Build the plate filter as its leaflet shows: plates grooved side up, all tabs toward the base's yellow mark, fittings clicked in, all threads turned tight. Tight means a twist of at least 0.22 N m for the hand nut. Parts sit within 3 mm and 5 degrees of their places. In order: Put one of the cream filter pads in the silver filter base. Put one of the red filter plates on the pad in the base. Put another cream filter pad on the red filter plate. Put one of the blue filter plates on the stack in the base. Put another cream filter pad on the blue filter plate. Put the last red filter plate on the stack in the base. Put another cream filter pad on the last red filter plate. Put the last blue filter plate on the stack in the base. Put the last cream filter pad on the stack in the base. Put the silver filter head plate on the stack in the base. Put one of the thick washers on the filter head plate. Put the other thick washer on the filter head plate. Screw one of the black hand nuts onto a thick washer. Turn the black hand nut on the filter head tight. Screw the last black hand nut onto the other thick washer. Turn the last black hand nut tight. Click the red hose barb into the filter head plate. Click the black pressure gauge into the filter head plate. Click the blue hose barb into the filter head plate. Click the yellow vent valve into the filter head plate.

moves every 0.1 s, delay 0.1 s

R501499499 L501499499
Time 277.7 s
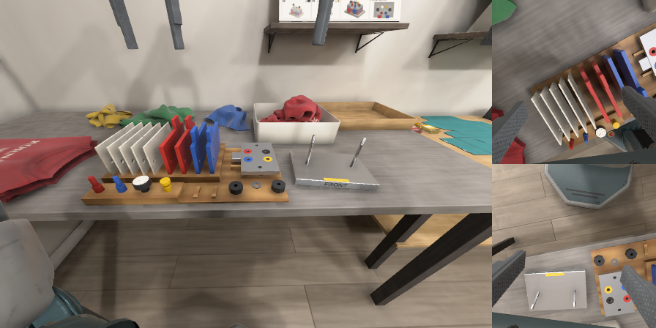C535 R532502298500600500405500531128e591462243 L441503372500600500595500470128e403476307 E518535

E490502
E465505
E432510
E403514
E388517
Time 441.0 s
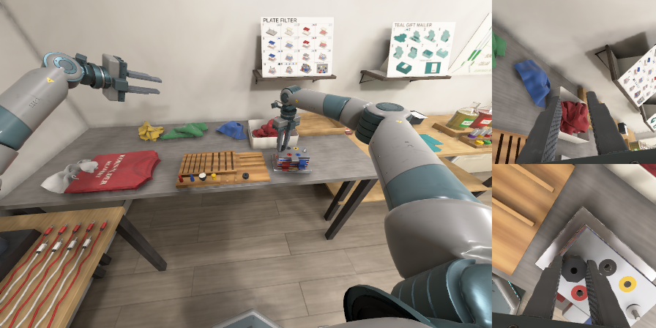C541 R542628425500600500591500542030e589555352 L409552425551535578543411512034e367557292 E482541

R500499498500575501500
R500499498500575501500
R500499498500575501500
R500499498500575501500
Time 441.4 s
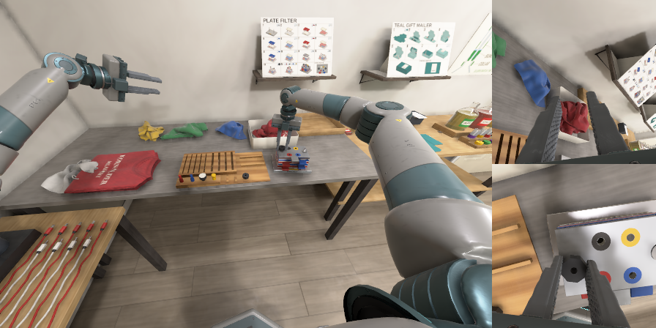C541 R542628425500600500592500461030e589554352 L409552425551535578543411512034e367557292 E482541

R500499498500575501500
R500499498500576500500
R499499498500576500500
R499499498500575500500
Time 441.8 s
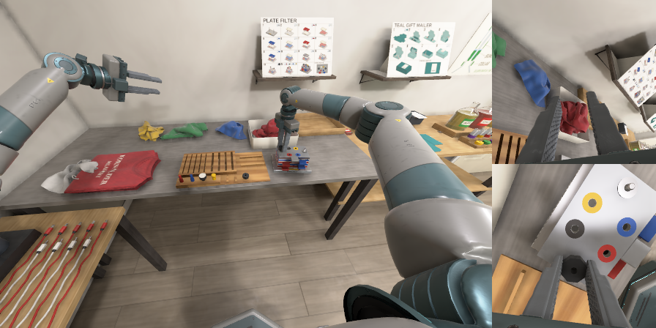C541 R542628424501600500531500405030e589554353 L409552425551535578543411512034e367557292 E482541

R499499498500575500500e494499502
R500499498500571500500 Le505504504
R500499498500552500500e495497501
R500499498500529500500
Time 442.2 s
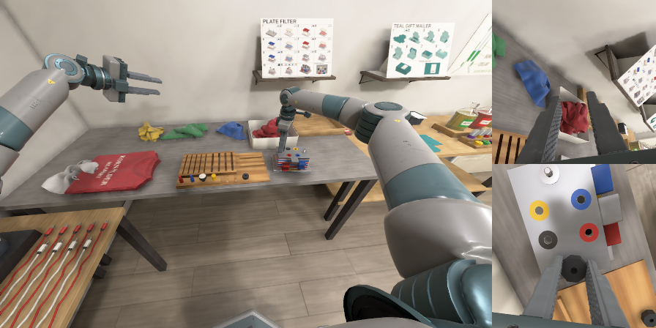C541 R542629424500600500452500412030e589555353 L409552425551535578543411512034e367557292 E482541

hold
hold
hold
hold
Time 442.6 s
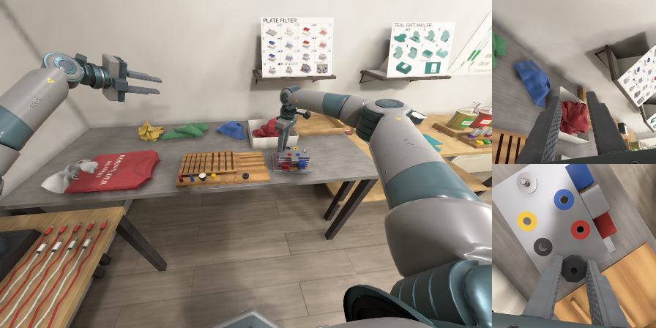C541 R542628424500600500438500421030e589553353 L409552425551535578543411512034e367558292 E482541

R500499498500500500511
hold
hold
hold
R499498499500488500500
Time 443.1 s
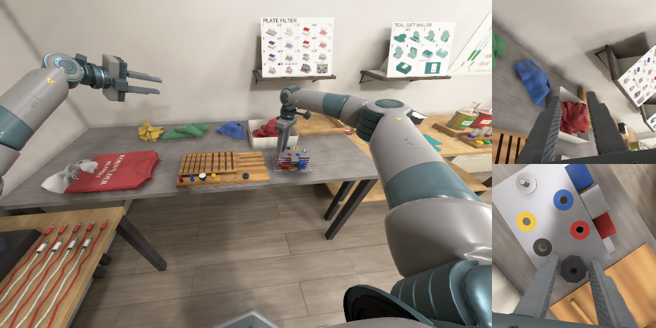C541 R542628424500600500438500421041e589553353 L409552425551535578543411512034e367558292 E482541

R499498499500465500500
R499498499501444500500
R500499499501431500500
R500499499501427500500
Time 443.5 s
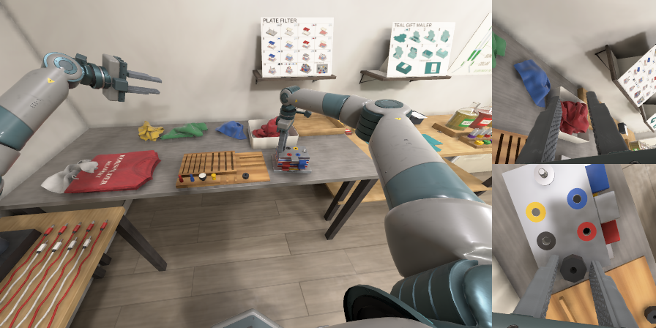C541 R542628424500600500464500407041e589553353 L409552425551535578543411512034e367558292 E482541

R500499499500425500500
R500499499500425500500
R500499499500425500500
R500498498500425500500
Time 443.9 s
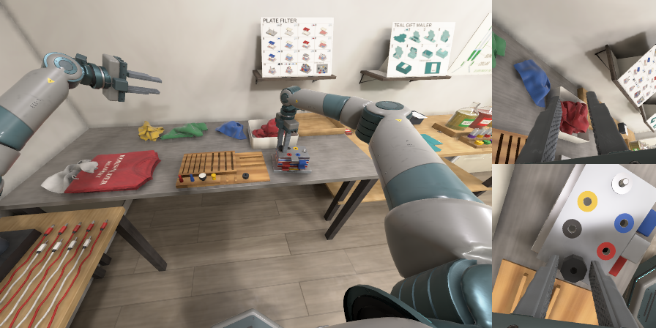C541 R542628425500600500544500410041e589554353 L409552425551535578543411512034e367558292 E482541

R500498498500425500500
R500499498501425500500e496500502
R500499499501425500500
R500499499501425500500
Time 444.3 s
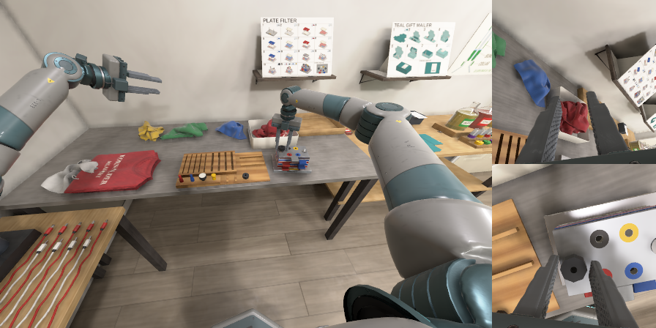C541 R542628424500600500596500474041e589555353 L409552425551535578543411512034e367558292 E482541

R499499498500425500500
R499499498500425500500
R499498499500425500500
R500498499500424500500
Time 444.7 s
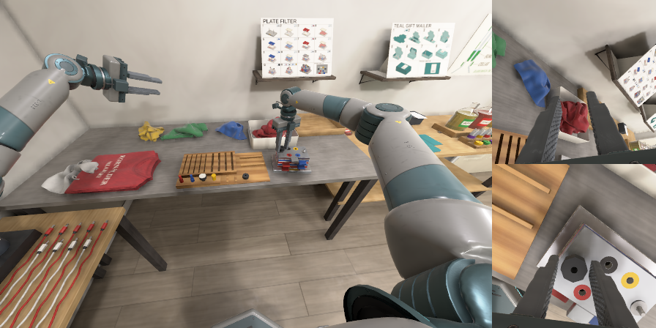C541 R542629424500600500584500555041e589556353 L409552425551535578543411512034e367558292 E482541

R500498499500424500500
R500499498500425500500
R500499498500425500500
R500499498500425500500
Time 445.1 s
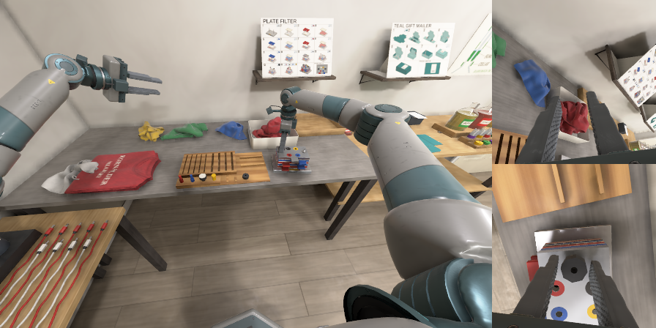C541 R542629424500600500514500599041e589556353 L409552425551535578543411512034e367558292 E482541

R500499499500425500500
R500499499500425500500e495500502
R500499499500425500500
R500498498501425500500
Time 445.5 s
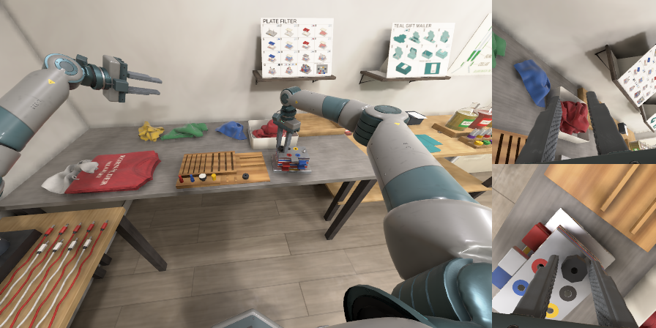C541 R542629424500600499436500576041e589557353 L409552425551535578543411512034e367558292 E482541

R499498498500425500500
R500498498500437500500
R499499499500460500500
R500499499500481500478
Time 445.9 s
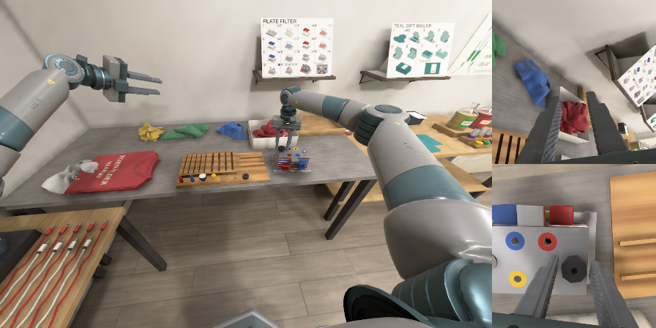C541 R542629424500600500400500505041e589557353 L409552425551535578543411512034e367558292 E482541

hold
hold
hold
R500499499500513500500
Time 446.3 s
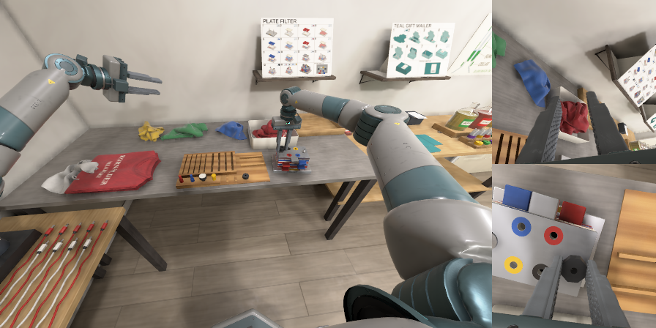C541 R542629424500600499401500488031e589557353 L409552425551535578543411512034e367558292 E482541

R500499499500535500500
R500499499500556500500
R500499498500569500500
R500499498500574500500e496498502
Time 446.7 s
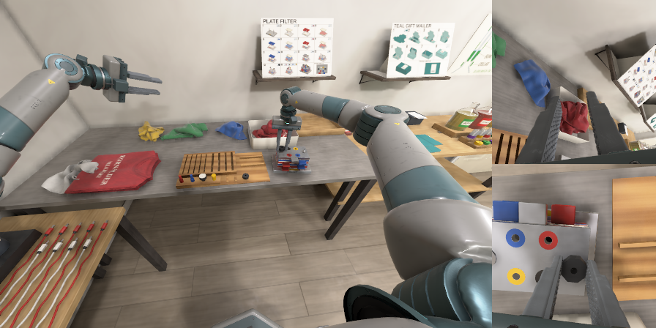C541 R542629424500600499402500518030e589557353 L409552425551535578543411512034e367558292 E482541

R500499498500575500500
R500499498500575500500
R500499498500575500500
R500499498500575500500
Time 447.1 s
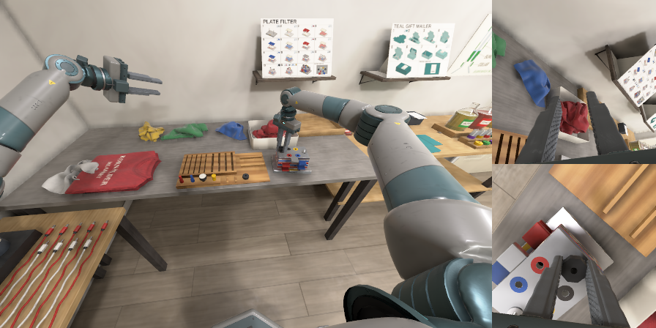C541 R542630424500600500447500585030e589557352 L409553425551535578543411512034e367558292 E482541

R500499498500575500500
R500499498500575500500
R500499498500575500500
R500499498500575500500e494498502 Le504501504
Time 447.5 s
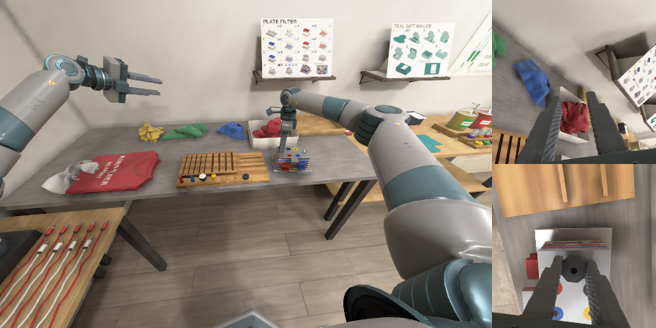C541 R542630424500600500528500596030e589557352 L409553425551535578543411512034e367558292 E482541

R500499498500575500500
R500499498500576501500
R500499498500576501500
R500499498500575501500
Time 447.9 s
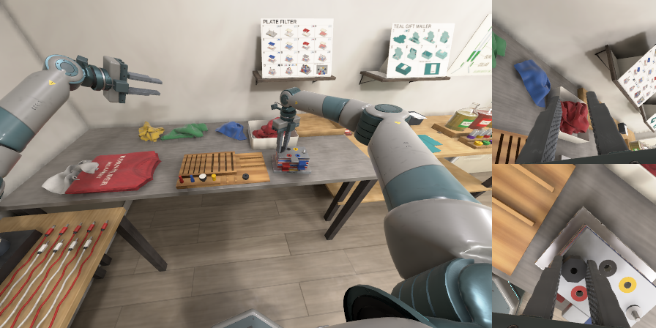C541 R542630425500600500590500543030e589556353 L409553425551535578543411512034e367558292 E482541

R500499498500575501500
R500499498500575501500
R500499498500575501500e495499502 Le504501504
R500499498500575501500
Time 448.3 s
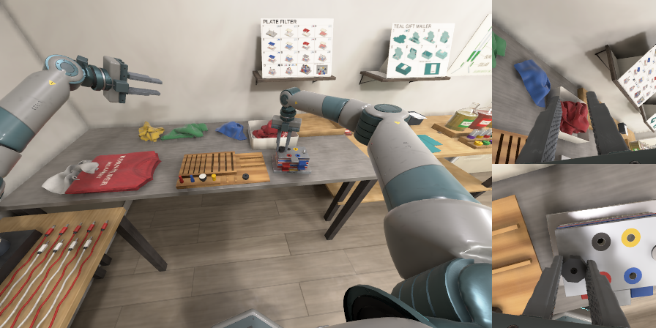C541 R542630425501600500592500461030e589556353 L409553425551535578543411512034e367558292 E482541

R499499498501575501500
R499499498501576500500
R499499498501576500500
R499499498501575500500
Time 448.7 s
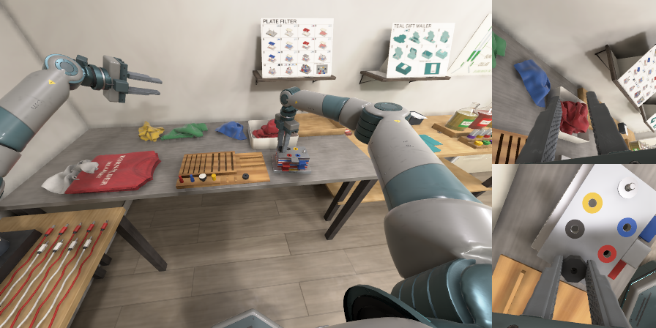C541 R542630424500600500532500405030e589555353 L409553425551535578543411512034e367558292 E482541

R500499498500575500500
R500499498500562500500
R500499498500540500500
R500499498500519500500
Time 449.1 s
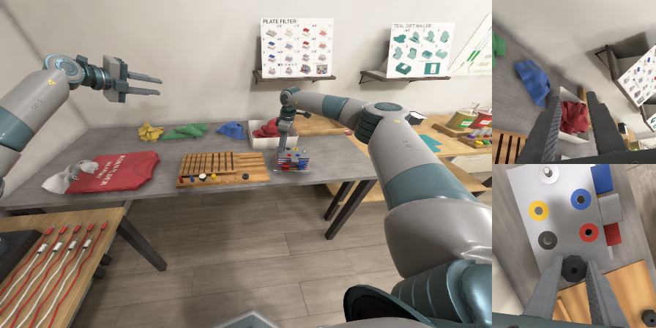C541 R542630424500600500452500412030e589555353 L409553425551535578543411512034e367558292 E482541

hold
hold
hold
R499499498500500500511
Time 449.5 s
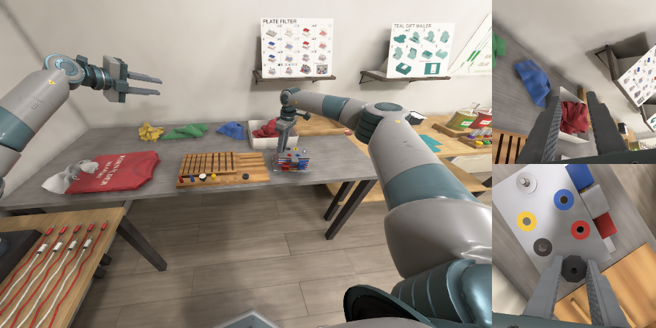C541 R542630424500600500438500421030e589555353 L409553425551535578543411512034e367558292 E482541

hold
hold
R500498499
R500498499500496500500
R500498499500477500500e495498502 Le503501503
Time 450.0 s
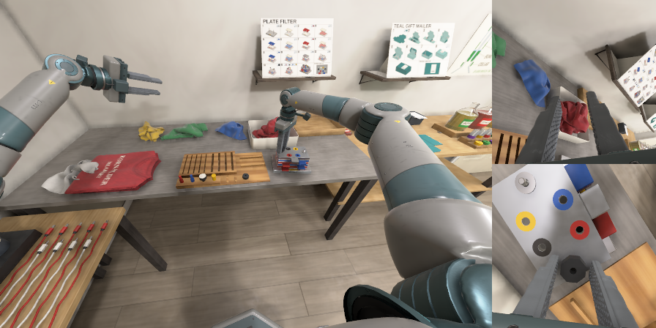C541 R542630424500600500438500421041e589555353 L409553425551535578543411512034e367558292 E482541

R500498499501454500500
R500498499501436500500
R500499499501428500500
R500499499500426500500
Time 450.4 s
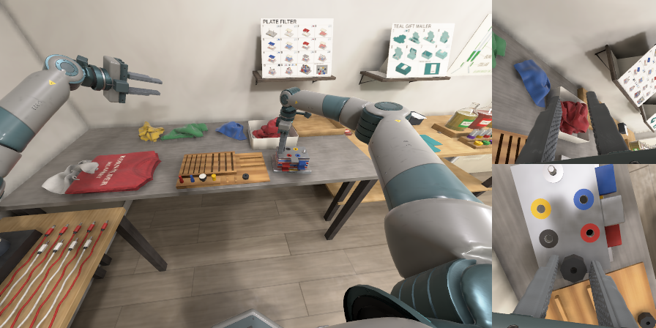C541 R542630424500600500473500404041e589555353 L409553425551535578543411512034e367558292 E482541

R499499499500425500500
R499499499500425500500
R499499498501425500500
R500499498501425500500
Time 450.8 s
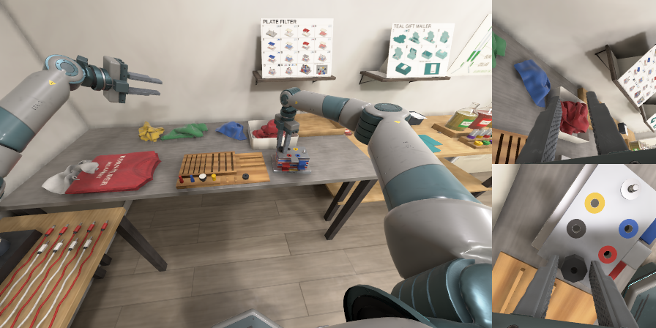C541 R542630425500600500554500416041e589556353 L409553425551535578543411512034e367558292 E482541

R501498498501425500500
R500498499500425500500
R500498499500425500500
R499499499500425500500
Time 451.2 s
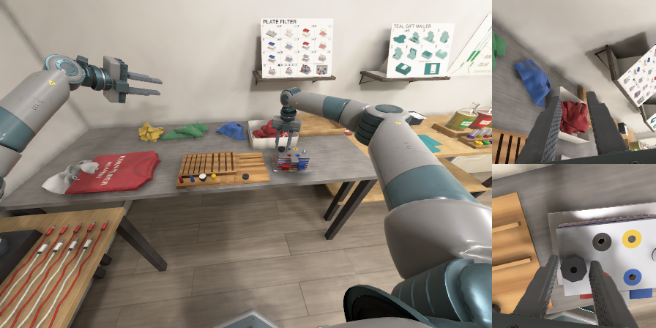C541 R542630424500600500599500484041e590557352 L409553425551535578543411512034e367558292 E482541

R500499498501425500500
R500499498501425500500
R500499498501425500500
R499499499500425500500e494499503
